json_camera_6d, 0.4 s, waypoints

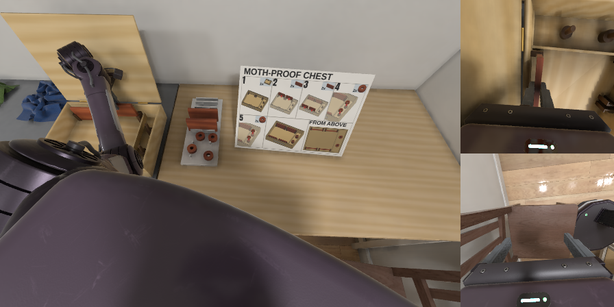R 530 639 395, 0 48 87, -100 -4 2, 110. L -442 -188 742, 1 43 90, -4 90 -43, 11. Base. Head 27 61. Camera 1468, 0 -48 -87
{"right": {"position": [0.530, 0.639, 0.395], "rotation": [-0.044, 0.874, -0.484, -0.999, -0.038, 0.022], "gripper": 0.110}, "left": {"position": [-0.442, -0.188, 0.742], "rotation": [0.999, 0.032, -0.024, -0.039, 0.904, -0.426], "gripper": 0.011}, "base": [0.000, 0.000, 0.000], "head": [0.479, 1.063]}

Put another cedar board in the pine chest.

{"right": {"position": [0.530, 0.639, 0.395], "rotation": [-0.042, 0.870, -0.490, -0.999, -0.037, 0.019], "gripper": 0.110}, "left": {"position": [-0.442, -0.184, 0.749], "rotation": [0.999, 0.034, -0.026, -0.042, 0.907, -0.420], "gripper": 0.000}, "base": [0.000, 0.000, -0.001], "head": [0.479, 1.063]}
